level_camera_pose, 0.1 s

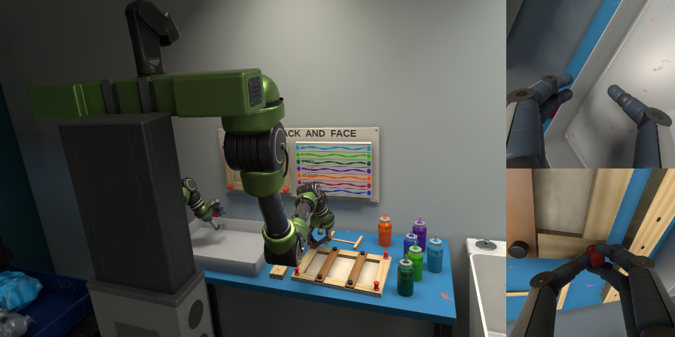R 174 768 1363, -22 95 20, -96 -25 11, 0, tips 0 -6 143, 12 14 148, -12 0 143. L -207 718 1555, 52 64 56, 14 59 -80, 46, tips 0 32 145, 12 -31 147, -12 -31 147. Base. Camera 805, -3 30 95, 100 10 0
R543692591478595520404475511000t500500500i500500500m500500500 L448680639552564556514559420046t500500500i500500500m500500500 B500500500

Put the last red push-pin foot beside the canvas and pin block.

R544692591478595521404475511000t500499500i500501500m500501500 Li500500499m500500499
